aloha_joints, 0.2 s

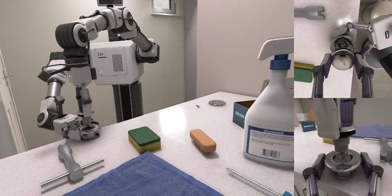R joints 94 -20 51 120 -66 37, 721 160 25, 31 95 0, 95 -31 -1, 71. L joints 118 -8 48 4 -71 143, 720 160 94, 0 1 -100, -69 -73 0, 48. Torso joints 641. Camera 1187 478 262, -94 -23 -26, -22 97 -6
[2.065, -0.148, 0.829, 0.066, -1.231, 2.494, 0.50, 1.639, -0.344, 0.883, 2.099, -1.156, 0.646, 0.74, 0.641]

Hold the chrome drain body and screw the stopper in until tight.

[2.052, -0.149, 0.852, 0.068, -1.189, 2.499, 0.40, 1.639, -0.344, 0.884, 2.099, -1.156, 0.646, 0.64, 0.641]
